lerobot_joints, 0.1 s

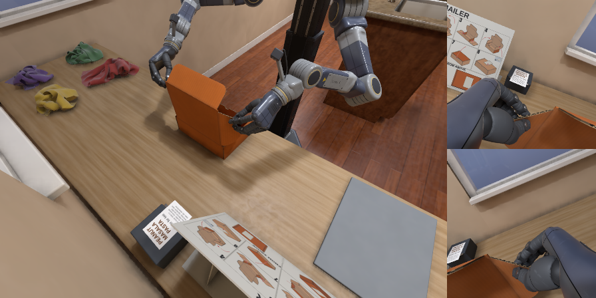R joints 50 84 -91 86 51 -29 104, 675 -157 216, 40 73 -56, 88 -48 1, 0, tips 15 42 124, 20 53 125, 5 53 125, -13 53 122, -27 51 110. L joints 45 58 -61 87 43 -50 79, 672 164 217, 42 -72 -56, -87 -50 -1, 0, tips 15 -40 124, 21 -52 125, 1 -52 125, -13 -52 122, -27 -49 109. Torso joints 600. Base. Camera 1012 433 638, -45 -42 -79, -66 75 -2
{"right_j1.pos": 50.4, "right_j2.pos": 83.6, "right_j3.pos": -91.5, "right_j4.pos": 86.1, "right_j5.pos": 51.3, "right_j6.pos": -29.1, "right_j7.pos": 103.9, "right_grip.pos": 0, "right_thumb_x.pos": 15.4, "right_thumb_y.pos": 41.8, "right_thumb_z.pos": 123.9, "right_index_x.pos": 19.9, "right_index_y.pos": 53.2, "right_index_z.pos": 124.6, "right_middle_x.pos": 5.1, "right_middle_y.pos": 53.5, "right_middle_z.pos": 125.0, "right_ring_x.pos": -12.9, "right_ring_y.pos": 53.1, "right_ring_z.pos": 121.8, "right_little_x.pos": -27.4, "right_little_y.pos": 51.2, "right_little_z.pos": 109.6, "left_j1.pos": 45.0, "left_j2.pos": 58.3, "left_j3.pos": -61.3, "left_j4.pos": 87.4, "left_j5.pos": 43.2, "left_j6.pos": -49.6, "left_j7.pos": 78.5, "left_grip.pos": 0, "left_thumb_x.pos": 14.6, "left_thumb_y.pos": -40.4, "left_thumb_z.pos": 123.8, "left_index_x.pos": 21.2, "left_index_y.pos": -51.7, "left_index_z.pos": 125.2, "left_middle_x.pos": 1.1, "left_middle_y.pos": -52.0, "left_middle_z.pos": 124.9, "left_ring_x.pos": -13.1, "left_ring_y.pos": -52.3, "left_ring_z.pos": 121.8, "left_little_x.pos": -27.4, "left_little_y.pos": -48.9, "left_little_z.pos": 109.4, "t1.pos": 600.1, "forward.pos": 0.0, "left.pos": 0.0, "turn_left.pos": 0.0}

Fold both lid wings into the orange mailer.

{"right_j1.pos": 49.3, "right_j2.pos": 80.0, "right_j3.pos": -87.8, "right_j4.pos": 90.0, "right_j5.pos": 39.5, "right_j6.pos": -39.1, "right_j7.pos": 114.4, "right_grip.pos": 0, "right_thumb_x.pos": 20.6, "right_thumb_y.pos": 80.2, "right_thumb_z.pos": 101.2, "right_index_x.pos": 19.7, "right_index_y.pos": 31.7, "right_index_z.pos": 112.9, "right_middle_x.pos": 5.0, "right_middle_y.pos": 41.2, "right_middle_z.pos": 118.3, "right_ring_x.pos": -11.5, "right_ring_y.pos": 44.9, "right_ring_z.pos": 117.9, "right_little_x.pos": -27.5, "right_little_y.pos": 51.9, "right_little_z.pos": 109.6, "left_j1.pos": 43.3, "left_j2.pos": 56.3, "left_j3.pos": -61.0, "left_j4.pos": 91.3, "left_j5.pos": 32.2, "left_j6.pos": -54.3, "left_j7.pos": 89.2, "left_grip.pos": 0, "left_thumb_x.pos": 20.9, "left_thumb_y.pos": -78.3, "left_thumb_z.pos": 100.6, "left_index_x.pos": 18.9, "left_index_y.pos": -29.7, "left_index_z.pos": 113.3, "left_middle_x.pos": 4.5, "left_middle_y.pos": -40.4, "left_middle_z.pos": 118.7, "left_ring_x.pos": -11.8, "left_ring_y.pos": -46.2, "left_ring_z.pos": 119.2, "left_little_x.pos": -27.4, "left_little_y.pos": -48.8, "left_little_z.pos": 109.4, "t1.pos": 599.2, "forward.pos": 0.2, "left.pos": 0.1, "turn_left.pos": 0.0}
